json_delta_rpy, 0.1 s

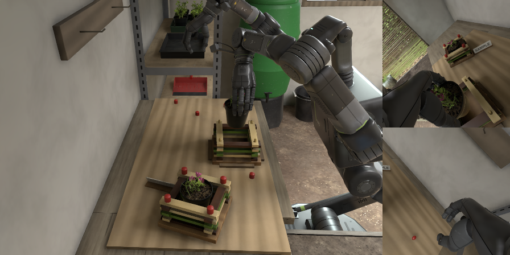R 587 -232 314, 0 0 -100, 97 25 0, 35, tips 15 22 124, 24 72 125, 6 72 126, -10 40 67, -21 39 60. L 447 31 203, 0 0 -100, -9 -100 0, 84, tips 14 3 125, 22 -96 126, 4 -96 125, -13 -92 122, -28 -94 108. Base. Camera 564 981 709, 4 -85 -53, -100 -3 -2

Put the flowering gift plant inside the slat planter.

{"left": {"position": {"x": -0.2, "y": 0.9, "z": -0.1}, "rotation": {"roll": -0.1, "pitch": 0.0, "yaw": 0.5}, "grip": 0.72}}
